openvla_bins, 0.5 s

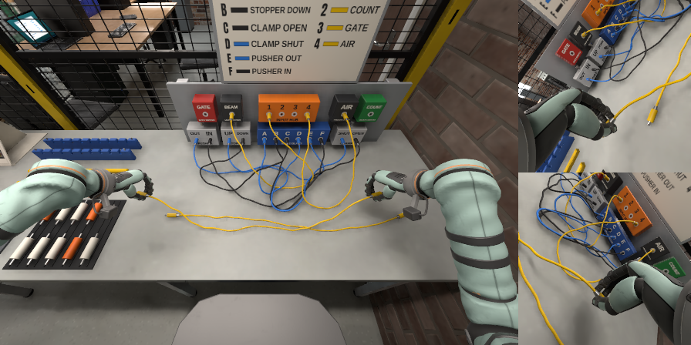R 316 62 532, 5 60 80, -39 -72 57, 6, tips 13 29 104, 20 47 105, 5 49 105. L -317 61 533, -5 60 80, -36 73 -58, 6, tips 13 -30 105, 20 -48 105, 6 -50 106. Base. Head 0 45. Camera 554, 0 -63 -78

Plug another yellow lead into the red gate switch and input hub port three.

128 127 129 127 128 128 0 128 128 128 128 128 128 128 128 128 128 127 129 127 128 128 0 128 128 128 128 128 128 128 128 128 162 129 128 128 128
